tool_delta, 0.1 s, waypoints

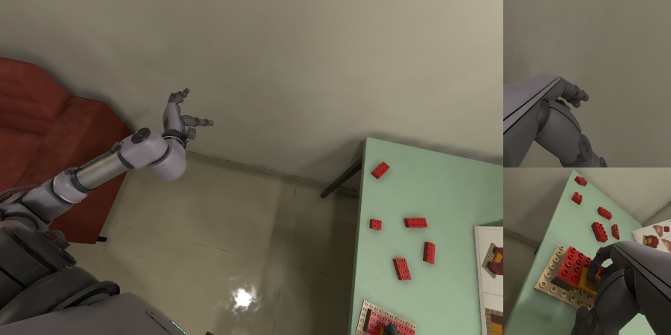R 377 802 -230, 5 100 1, 54 -4 84, 23, tips 15 19 108, 23 70 105, 5 43 74, -11 40 66, -27 38 59. L -161 587 418, 51 56 65, 65 25 -72, 96, tips 15 12 123, 26 -106 124, 5 -106 125, -16 -106 122, -40 -102 103. Base. Camera 833, 0 93 36, 100 0 0

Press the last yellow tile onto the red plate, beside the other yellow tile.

R502492512504498500506t500499501i501511510m500500500r500500500l500500500 L499496498500500500500t500500500i500500500m500500500l500500500 B500500500
